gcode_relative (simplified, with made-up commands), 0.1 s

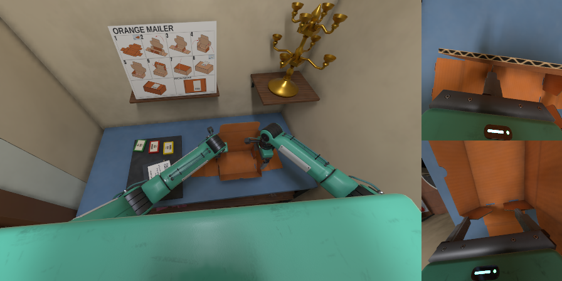R 502 -300 951, -5 1 -100, 100 2 -5, 105. L 564 -77 943, 38 -9 -92, 1 -99 10, 0. Base. Head -5 56. Camera 125 -7 1703, 56 -5 -83, -8 -100 0

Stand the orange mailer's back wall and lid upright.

T1 G91 G1 X8.4 Y-0.4 Z-1.5 A0.0 B0.0 C0.0 S99.6
T2 G91 G1 X0.0 Y0.0 Z0.0 A0.0 B0.0 C0.0 S0.4
